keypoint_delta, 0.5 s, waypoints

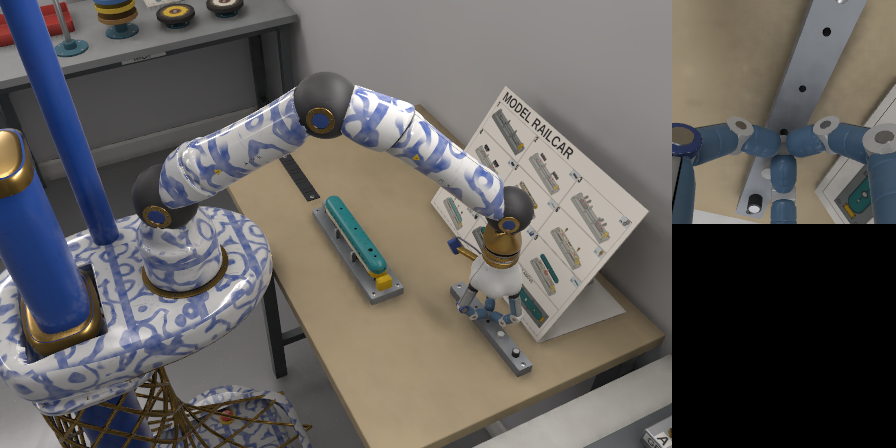R 244 915 755, 0 100 0, 97 0 24, 7, tips 0 -11 131, 9 5 132, -10 6 132. Base. Camera 950, -2 67 74, 100 3 0

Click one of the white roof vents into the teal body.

R428434559507499502494499499t500510493i487493489m513493489 B500500500
